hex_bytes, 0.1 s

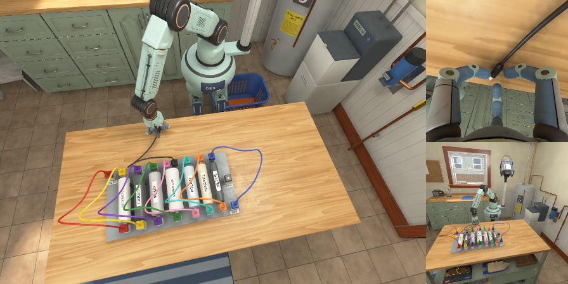R -243 920 529, 2 99 14, -99 0 16, 27, tips 0 -21 132, 19 11 133, -19 11 132. Base. Camera 937, 4 90 44, 100 -4 0

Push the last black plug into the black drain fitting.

80E80581D800800800CFE800800800800800800800800800800800800
